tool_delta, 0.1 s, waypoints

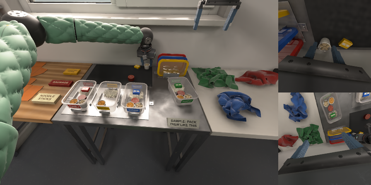R 295 129 541, 0 100 0, -100 0 8, 110. L 54 409 736, 10 96 27, -94 0 34, 48. Head 5 42. Camera 1267, 0 68 74, 100 0 0

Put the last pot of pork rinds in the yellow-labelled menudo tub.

R500501500500500500500 L501500500501500501497
